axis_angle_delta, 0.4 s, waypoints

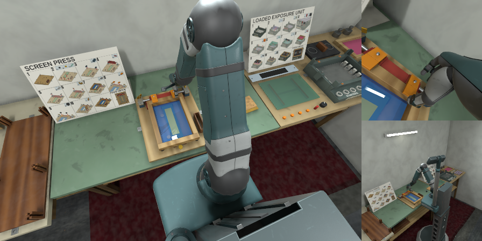R 568 -27 69, 0 1 -100, 100 -10 -1, 40, tips 15 9 125, 15 84 125, 6 43 74. Base. Camera 2 149 766, 47 -18 -87, -35 -94 0

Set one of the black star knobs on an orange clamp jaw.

position: 0.0 -0.1 0.6; rotation: -0.69 0.47 -0.55 0.1; gripper: 4.0; thumb: 0.0 0.0 0.0; index: 0.0 0.1 0.0; middle: 0.0 0.0 0.0
base: 0.0 0.0 0.0
